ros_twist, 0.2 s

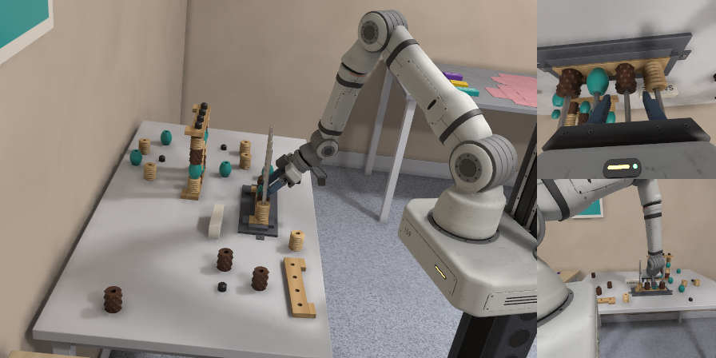R 401 -464 93, 65 -17 -74, 26 97 0, 57. Base. Camera 876 996 916, -28 -84 -46, -96 25 12

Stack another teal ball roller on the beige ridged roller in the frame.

twist: {linear: {x: -0.019, y: 0.008, z: 0.011}, angular: {x: 0.00, y: 0.00, z: 0.00}}
gripper: {position: 0.057}
cmd_vel: {linear: {x: 0.000, y: 0.000}, angular: {z: 0.00}}
